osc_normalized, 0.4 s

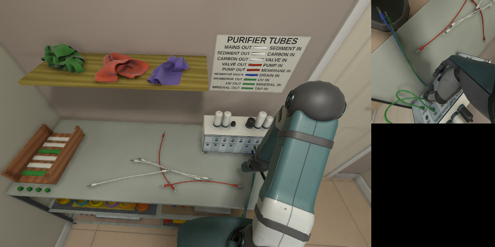R 435 -175 995, 29 -71 -63, 29 70 -65, 13, tips 17 27 106, 17 67 108, 6 43 74. Base. Head 2 48. Camera 19 176 1794, 67 2 -74, 4 -100 0

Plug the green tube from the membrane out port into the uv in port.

[-0.431, 0.115, -0.449, 0.095, -0.071, -0.259, 0.72, 0.000, 0.000, 0.000, 0.000, 0.000, 0.000, 0.000, 0.000, 0.000, 0.000, 0.000, 0.000, 0.000, 0.000]
